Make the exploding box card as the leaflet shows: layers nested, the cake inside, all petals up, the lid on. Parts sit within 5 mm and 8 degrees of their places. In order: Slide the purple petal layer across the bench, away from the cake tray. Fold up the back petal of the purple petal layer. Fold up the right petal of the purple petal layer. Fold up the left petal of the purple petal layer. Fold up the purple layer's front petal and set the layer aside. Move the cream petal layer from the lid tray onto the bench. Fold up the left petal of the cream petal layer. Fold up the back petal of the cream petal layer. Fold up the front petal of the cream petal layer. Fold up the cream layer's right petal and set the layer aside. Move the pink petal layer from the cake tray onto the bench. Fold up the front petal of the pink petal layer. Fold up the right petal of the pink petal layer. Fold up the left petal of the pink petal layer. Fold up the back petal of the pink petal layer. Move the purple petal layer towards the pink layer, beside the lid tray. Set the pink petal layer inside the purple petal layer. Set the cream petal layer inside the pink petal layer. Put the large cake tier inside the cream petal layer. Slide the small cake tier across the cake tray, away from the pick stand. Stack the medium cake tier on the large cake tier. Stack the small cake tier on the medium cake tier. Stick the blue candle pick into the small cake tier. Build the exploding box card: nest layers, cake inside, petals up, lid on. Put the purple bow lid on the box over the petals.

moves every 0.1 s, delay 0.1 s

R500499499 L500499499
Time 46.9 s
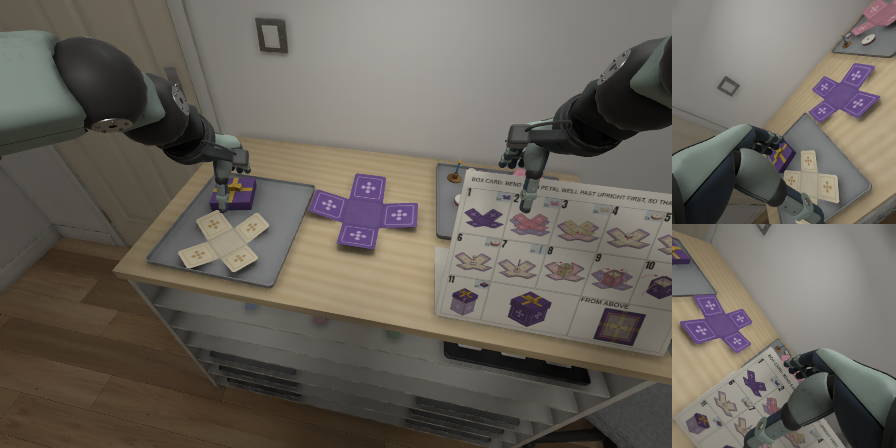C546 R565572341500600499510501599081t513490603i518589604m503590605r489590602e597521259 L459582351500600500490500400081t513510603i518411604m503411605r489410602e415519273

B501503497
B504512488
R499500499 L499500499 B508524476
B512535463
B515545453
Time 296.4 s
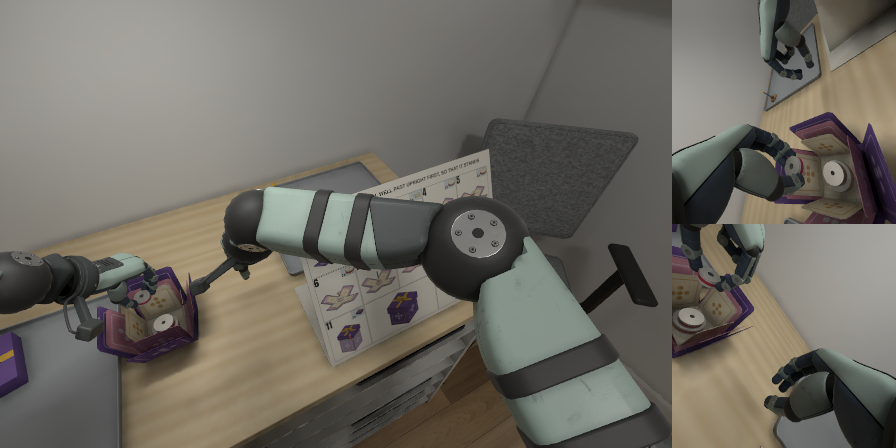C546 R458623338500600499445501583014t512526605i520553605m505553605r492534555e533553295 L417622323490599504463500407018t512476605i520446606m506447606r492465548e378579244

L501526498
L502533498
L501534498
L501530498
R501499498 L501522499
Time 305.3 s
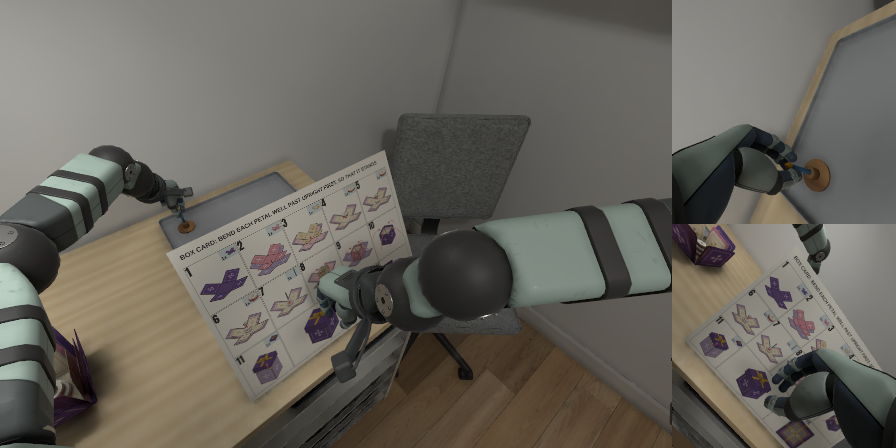C546 R503610309500600500437500577014t512526605i520553605m505553605r492534555e582542290 L401637392500600500526500403004t513469605i520452605m506454606r492466556e411571301

Lt500495500i500505500
Lt500499499i500503500
Lt500497499i499500499m500501499r500500499
Li499500499r500500498
hold
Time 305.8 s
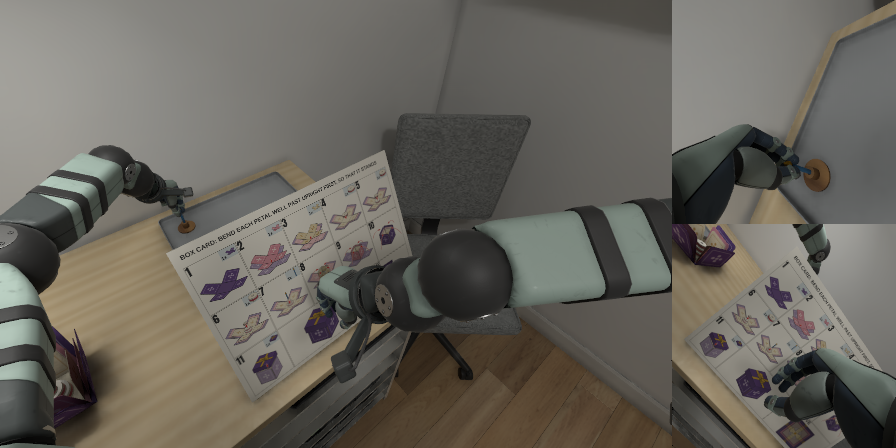C546 R503610309500600500437500577014t512526605i520553605m505553605r492534555e582542290 L401637392500600500526500403000t512466605i520454605m506457606r492466555e411571301

Lt500498499
L501497498
L501494498
L501488498
L502483497
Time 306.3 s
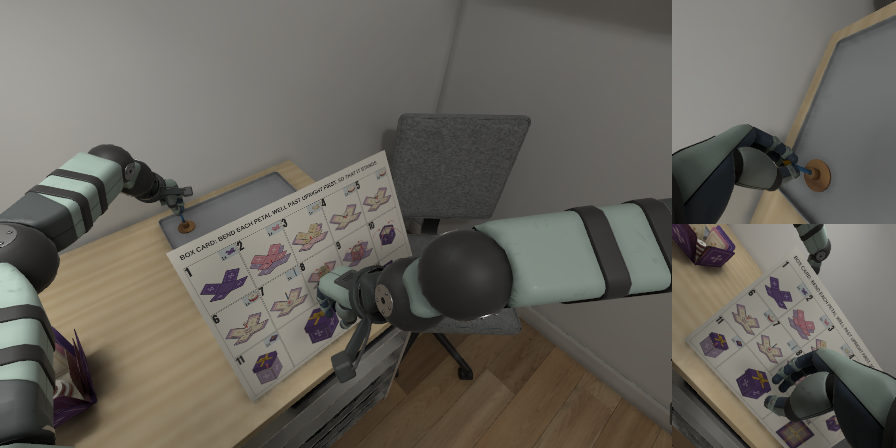C546 R503610309500600500437500577014t512526605i520553605m505553605r492534555e582542290 L401635392500600500526500403000t512466604i520453605m506458605r492466554e410570301

L503477493
L503473488
L504469483
L505467479
L506471481
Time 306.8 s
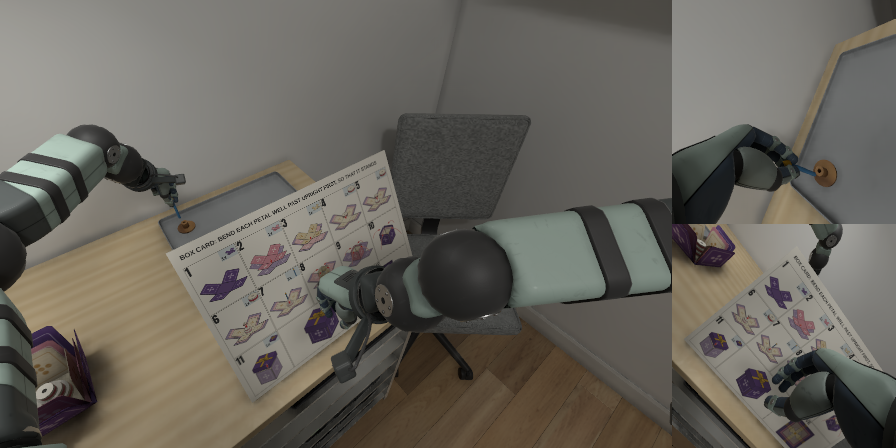C546 R503610309500600500437500577014t512526605i520553605m505553605r492534555e582542290 L403623387500600500526500403000t512466604i520453605m506458605r492466554e404562295

L505479485
L503488491
L502494496
L501498498
hold
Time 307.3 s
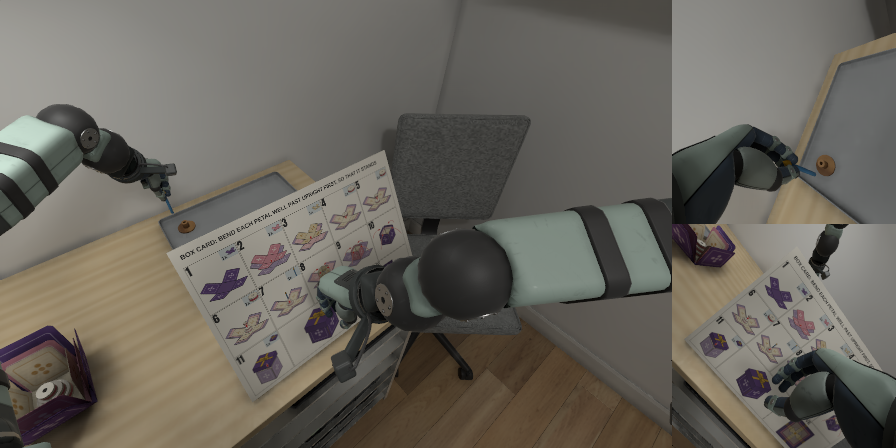C546 R503610309500600500437500577014t512526605i520553605m505553605r492534555e582543290 L404615383500600500526500403000t512466604i520453605m506458605r492466554e402559292

hold
B498502501
B493508503
B486517505
B478526508
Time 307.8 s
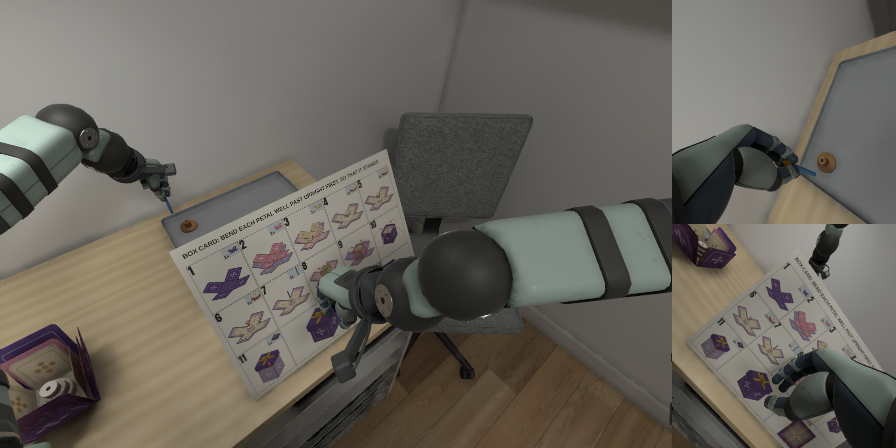C546 R502610308499600499437500577014t512526605i520553605m505553605r492534555e582542290 L404615382499600499526500403000t512466604i520453605m506458605r492466554e401559292

B471534511
B464541514
B459547515
B457549516
B456551516
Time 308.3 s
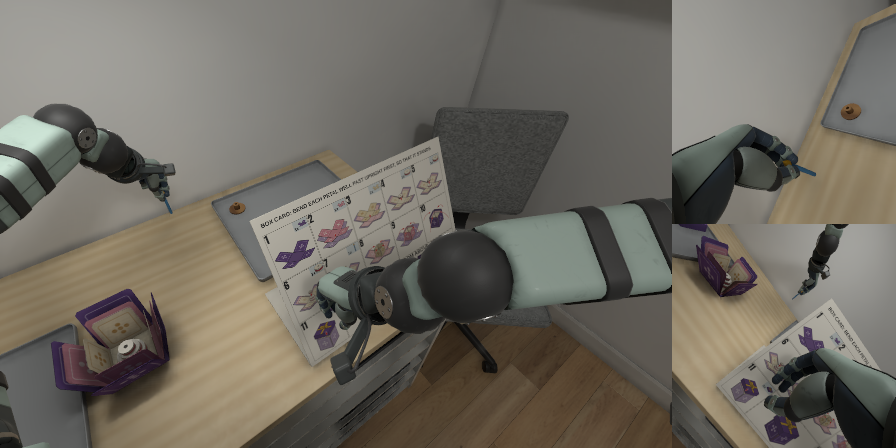C546 R503610308500600500437500577014t512526605i520553605m505553605r492534555e582542290 L404615382500600500526500403000t512466604i520453605m506458605r492466554e401559292

B455551517
B456551516
B458548516
B462544514
B467538513
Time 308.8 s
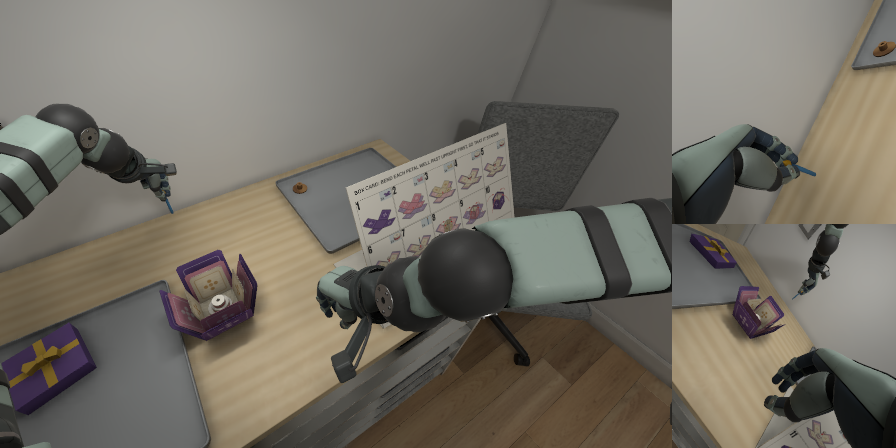C546 R503610309500600500437500577014t512526605i520553605m505553605r492534555e586543292 L405615383500600500526500403000t512466604i520453605m506458605r492466554e405559295

B475530510
B482521507
B489512504
L503499500
hold
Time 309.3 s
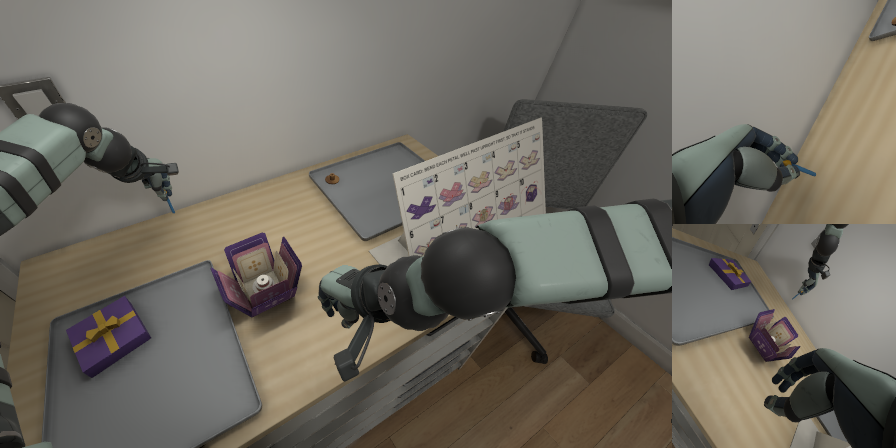C546 R504610309500600500437500577014t512526605i520553605m505553605r492534555e584543291 L405615383500600500526500403000t512466604i520453605m506458605r492466554e403559293

hold
hold
hold
hold
hold
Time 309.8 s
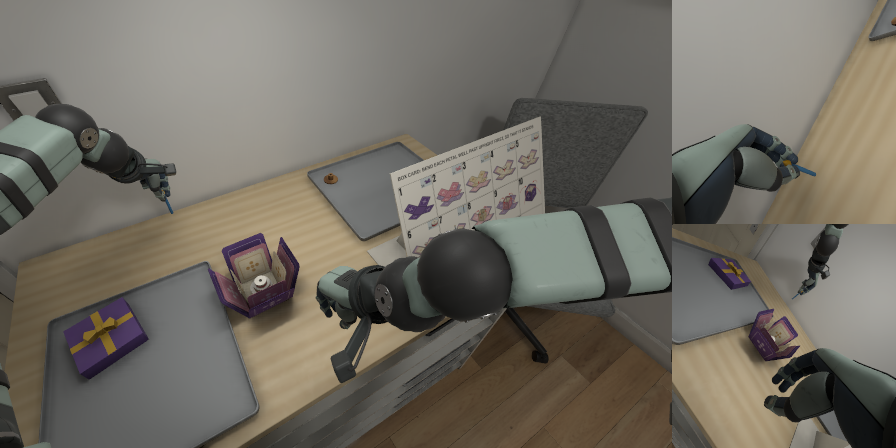C546 R503610309500600500437500577014t512526605i520553605m505553605r492534555e582542290 L404615383500600500526500403000t512466604i520453605m506458605r492466554e402559292

hold
hold
hold
R500501507t500499500m500501500 L508498493500504500500
R500504518t500496500i500504500m500504500 L517497487500510500500
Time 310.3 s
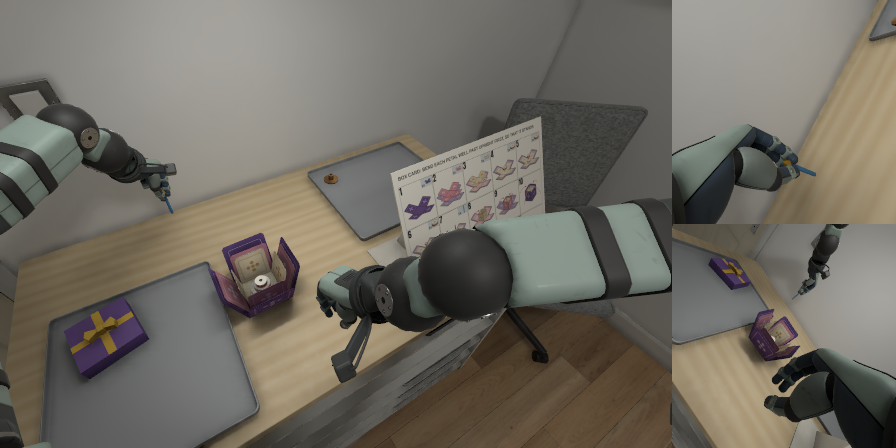C546 R503611310500600500437500577014t512526605i520553605m505553605r492534555e582543290 L405615382500600500524500403000t512466604i520453605m506458605r492466554e401559292

R500508534500501500500t500492500i500507500m500508500 L530496478500518500500
R500510547t500490500i500510500m500510500 L541495472500524500500
R500511553500501500500t500489499i500511500m500511500e494521511 L547495468500528500500
R500512556500501500500t500488499i500512500m500511500 L549495466500529500500
R500512556t500488500i500512500m500511500 L549495465500529500500
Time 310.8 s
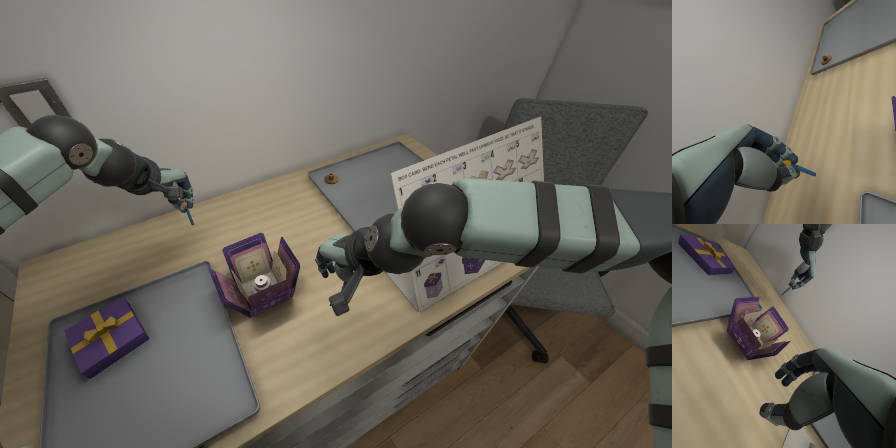C546 R502616334500600499438501578040t512513604i520566605m505566605r492534555e580551295 L425614369500600500483500401000t512466604i520453605m506458605r492466554e394559284

R499512556501501500500t500488500i500512500m500512500 L549495466500529500500
R499511555t500488500i500511500m500512500 L549496466500529500500
R500511552500501501500t500488500i500511500m500512500 L549496466500529500500e501501502
R500508540500501501500t500488499i500511499m500511500 L547499468499528500500
R501505527t501491499i500508499m500509500 L543503471499525500500
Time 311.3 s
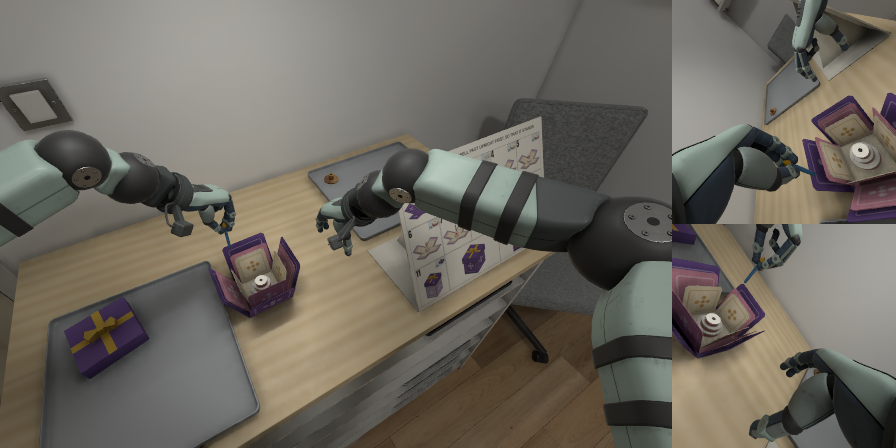C546 R501622361500600498439501579077t512494605i520584605m505584605r492534555e568557300 L451612353499600500437499423000t512466604i520453605m506458605r492466554e393559282

R501501513501501500500i500505499 L532511478500518499500
L519518485500511499500
Rt500499500 L508519493
R500499498 L503515497500502500500
L501508499
